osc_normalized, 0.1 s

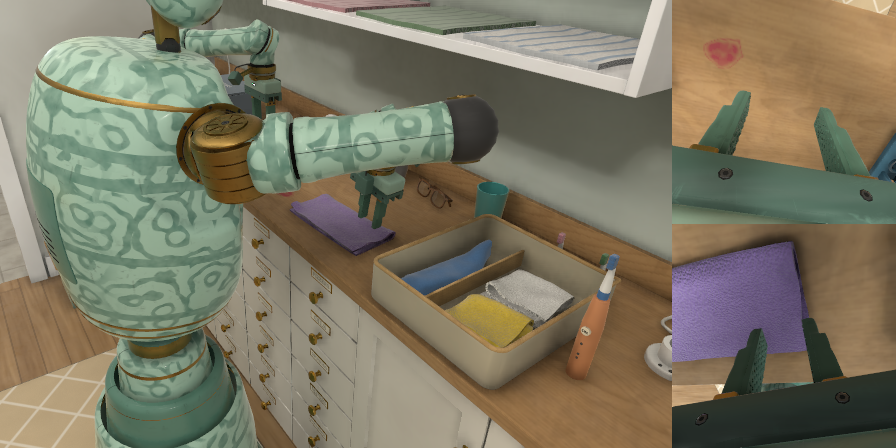R 437 -120 70, 0 14 -99, 5 -99 -14, 34. L 415 297 156, 0 0 -100, 1 100 0, 60. Base. Camera -200 -855 600, 52 70 -49, 81 -58 3

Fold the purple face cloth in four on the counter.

[0.001, -0.002, -0.024, 0.000, 0.000, 0.000, 0.39, -0.008, 0.052, 0.005, 0.000, 0.000, 0.000, -0.16, 0.000, 0.000, 0.000]
